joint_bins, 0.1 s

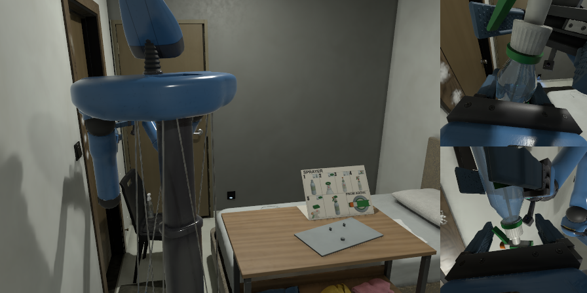R joints -2 38 93 97 -101 -58, 541 16 1410, -25 97 -4, -95 -25 -16, 88. L joints -16 8 128 26 -56 153, 581 -8 1326, 79 -60 -12, -61 -78 -16, 57. Torso joints 843. Base. Camera -1161 597 1735, 76 -59 -27, -62 -78 -2

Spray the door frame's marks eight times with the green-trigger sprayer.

130 126 133 129 126 129 238 128 128 128 128 128 128 124 128 128 128 128
